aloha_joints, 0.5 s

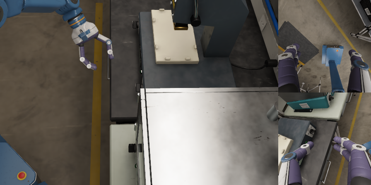R joints 122 -10 68 -41 -68 -121, 649 -303 1058, -1 -70 -72, -88 35 -32, 53, tips 0 -38 146, 12 32 147, -12 32 147. L joints 133 0 64 0 -67 90, 659 226 1114, 0 0 -100, 0 -100 0, 126, tips 0 75 145, 12 -74 147, -12 -74 147. Torso joints 792. Camera 166 -857 2000, 43 33 -84, 67 -74 5
[2.315, 0.000, 1.124, -0.002, -1.174, 1.572, 1.00, 0.000, 0.075, 0.145, 0.012, -0.074, 0.147, -0.012, -0.074, 0.147, 2.137, -0.182, 1.183, -0.724, -1.190, -2.119, 0.42, 0.000, -0.038, 0.146, 0.012, 0.032, 0.147, -0.012, 0.032, 0.147, 0.792]

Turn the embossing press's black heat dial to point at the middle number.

[2.314, 0.000, 1.122, -0.002, -1.175, 1.572, 1.00, 0.000, 0.075, 0.145, 0.012, -0.074, 0.147, -0.012, -0.074, 0.147, 2.048, -0.226, 1.309, -1.124, -1.160, -2.239, 0.32, 0.000, -0.032, 0.145, 0.012, 0.030, 0.146, -0.012, 0.030, 0.146, 0.792]
